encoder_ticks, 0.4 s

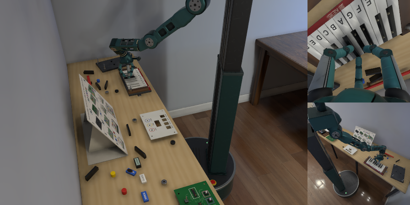R joints 19 42 40 -33 -100 -73, 510 -193 61, -4 11 -99, 62 78 6, 30, tips 0 -24 153, 20 11 152, -21 12 153. Torso joints 756. Base. Camera 185 1385 954, 8 -81 -58, -100 -8 -3
2260,2531,2507,1673,910,1215,30,0,-24,153,20,11,152,-21,12,153,756,0,0,2048

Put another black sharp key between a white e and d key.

2326,2454,2738,1634,805,1141,31,0,-24,153,20,12,152,-21,12,153,756,0,0,2048
